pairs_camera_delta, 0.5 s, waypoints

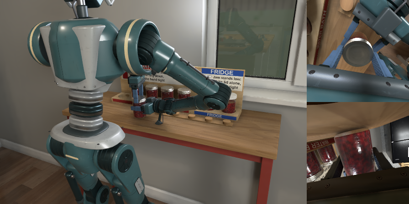R -79 20 1279, -77 -2 63, -61 31 -73, 68. L -75 -20 1259, 5 93 35, -27 36 -90, 70. Base. Camera 531, -5 -93 -36

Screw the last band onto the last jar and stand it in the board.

R: position x=+0 y=-1 z=-1 rotation rx=+0.0 ry=-0.9 rz=-0.4 grip=+15 | L: position x=+0 y=+0 z=-1 rotation rx=+0.1 ry=+0.6 rz=+0.2 grip=-9 | base forward=+0 left=+0 turn_left=+0.0
